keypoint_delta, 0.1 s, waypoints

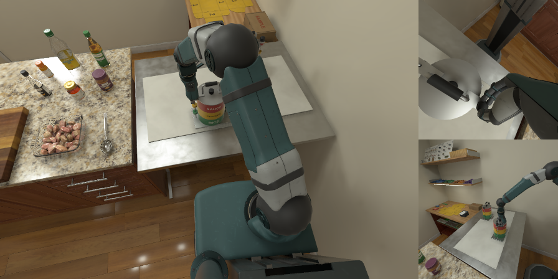R -73 693 611, -6 80 60, 8 60 -80, 17, tips 15 31 124, 24 61 126, 7 64 126. Base. Head -4 62. Camera 934, 0 88 47, 100 0 0

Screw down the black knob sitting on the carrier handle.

R463500506576503487552497497t500503500i500500500m500499500 B500500500 E504496
